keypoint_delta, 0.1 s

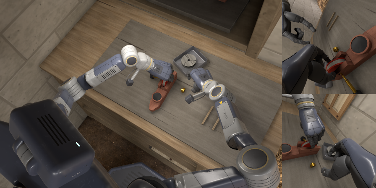R 67 1023 532, -23 95 21, -24 -26 94, 24, tips 15 20 124, 15 74 125, 6 43 75, -10 40 66, -21 39 60. L -38 1079 605, 22 91 34, -86 1 51, 16, tips 15 -25 124, 15 -69 125, 6 -44 71, -10 -40 63, -22 -39 56. Base. Camera 1165, -13 89 43, 99 14 0

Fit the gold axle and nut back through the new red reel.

R500500500t500501500i500500500m500500500r500500500l500500500 L500500500496500502504500498t500500500i500500500m500500502r500500502l501500503 B500500500
